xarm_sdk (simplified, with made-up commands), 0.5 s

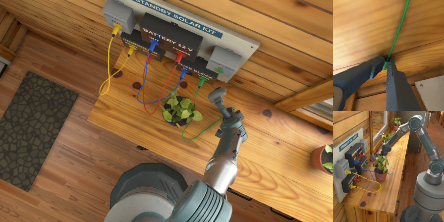R 569 267 16, 34 27 -90, -10 96 25, 11. Base. Camera 254 255 1154, 7 13 -99, 87 -49 0
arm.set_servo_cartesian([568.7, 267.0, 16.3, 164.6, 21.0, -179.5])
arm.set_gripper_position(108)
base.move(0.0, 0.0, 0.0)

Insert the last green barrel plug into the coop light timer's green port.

arm.set_servo_cartesian([568.8, 268.0, 30.4, 164.5, 21.1, -179.6])
arm.set_gripper_position(0)
base.move(0.1, 0.1, 0.0)
